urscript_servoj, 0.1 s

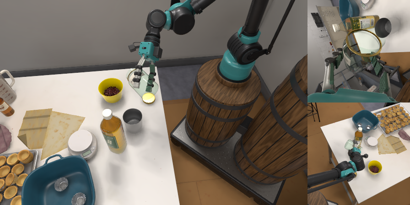R joints -52 5 126 53 68 -141, 401 517 263, -36 75 -56, -13 -63 -77, 76. Camera 47 892 864, 37 -46 -81, -78 -63 0
servoj([-0.9138, 0.0903, 2.1937, 0.9250, 1.1852, -2.4693])
rq_move(89)

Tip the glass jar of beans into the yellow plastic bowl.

servoj([-1.0119, 0.0478, 2.1627, 0.7837, 1.1028, -2.4846])
rq_move(109)
